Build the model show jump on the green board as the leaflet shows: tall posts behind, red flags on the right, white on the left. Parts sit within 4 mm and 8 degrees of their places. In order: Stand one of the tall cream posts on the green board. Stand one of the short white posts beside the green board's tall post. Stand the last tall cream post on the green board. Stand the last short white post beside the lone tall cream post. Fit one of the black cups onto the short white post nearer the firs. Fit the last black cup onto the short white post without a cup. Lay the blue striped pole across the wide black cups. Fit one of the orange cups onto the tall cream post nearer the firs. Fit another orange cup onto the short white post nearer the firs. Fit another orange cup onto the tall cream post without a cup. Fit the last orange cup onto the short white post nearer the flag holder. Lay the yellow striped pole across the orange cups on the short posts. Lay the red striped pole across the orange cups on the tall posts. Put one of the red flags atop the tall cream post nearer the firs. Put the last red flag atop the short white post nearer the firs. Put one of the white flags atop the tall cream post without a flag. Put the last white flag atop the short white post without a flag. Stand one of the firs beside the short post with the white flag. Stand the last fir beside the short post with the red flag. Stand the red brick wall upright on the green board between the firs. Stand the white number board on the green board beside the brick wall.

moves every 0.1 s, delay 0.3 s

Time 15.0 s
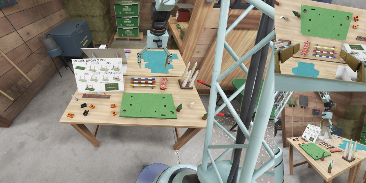C548 R530616415500600500400500504176e543458323

hold
B496500497
B485500490
B469500480
B456500471
B447499466
B445497464
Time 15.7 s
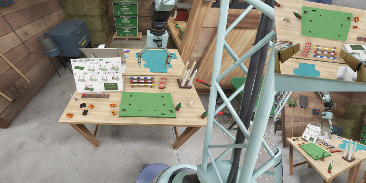C548 R530616415500600499400500504176e543458323

B447495465
B455495470
B467496478
B482497488
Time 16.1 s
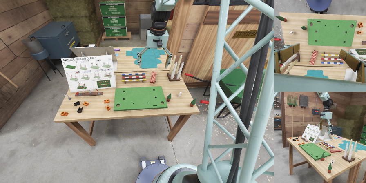C548 R530616415500600500400500504176e543458323

hold
hold
hold
hold
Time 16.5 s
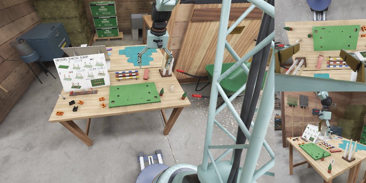C548 R530616415499600501400499504176e543458322

hold
hold
R503494506
R507489515
R515488529500499500500
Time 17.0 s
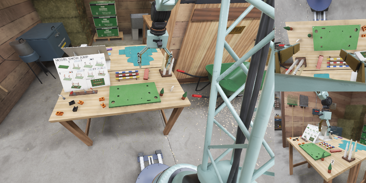C548 R530616415500600500400500504176e543458323

R522492542500498500463
R527496552500497500500
R530498558500496500460
R530500560501495500460
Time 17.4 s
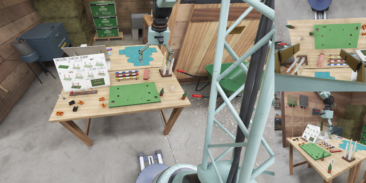C548 R536611426500600500400500502176e545461328

R531502560501495500460
R531503560502496499460
R531505561502496499460
R530507560502496499460
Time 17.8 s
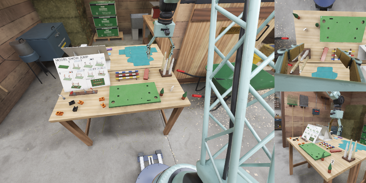C548 R548610450499600498400499495124e551474346

R530509559503496499460
R528510555503496499460
R525511548503497499467
R518513536
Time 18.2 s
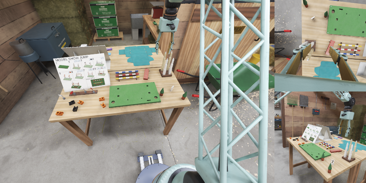C548 R559612472499600497400499490074e558493364

R511513523
R505508511
hold
hold
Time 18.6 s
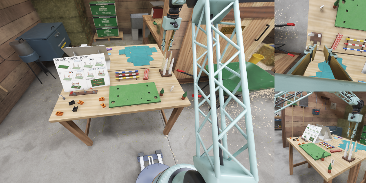C548 R569617490499600498401499487034e562509376

hold
hold
hold
R500500501
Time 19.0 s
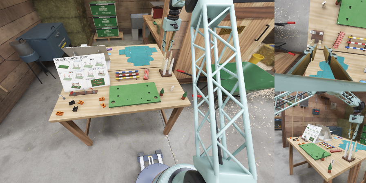C548 R569618491500600500401500487034e562509376

hold
hold
hold
R501507501500499500500
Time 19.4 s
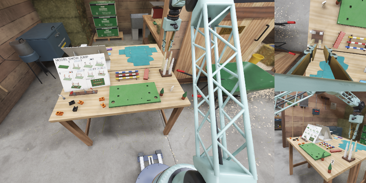C548 R569618491500600500401500487034e562509376

R502515501
R502523501
R501525500
R500523500
R500519500
